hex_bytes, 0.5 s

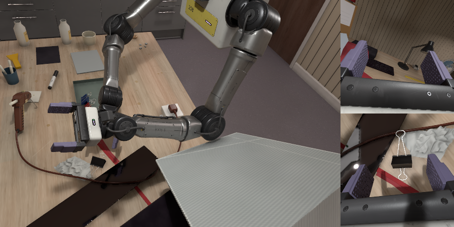R -160 787 593, -11 68 -73, -99 0 15, 94. L -219 507 418, -86 -32 -39, -30 -31 90, 94. Base. Camera 1639, 9 71 70, 99 -13 0

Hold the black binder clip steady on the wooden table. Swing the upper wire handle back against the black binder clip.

80080080080080080000072787C81557482090A000800800800
